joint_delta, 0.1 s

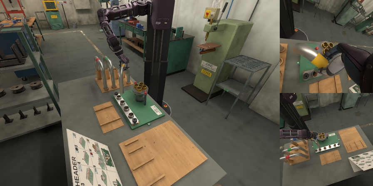R joints 69 72 -102 102 98 -47 -60, 376 -296 281, -5 -25 -97, 15 95 -26, 28, tips 13 13 105, 19 54 106, 4 54 106, -10 54 102, -23 48 92. Torso joints 922. Base. Camera 1316 -134 741, -80 -3 -60, -4 100 1

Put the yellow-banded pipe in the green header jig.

R535425482434498518601485t500525494i499485495m500491497r499497499l500500500 B500500500
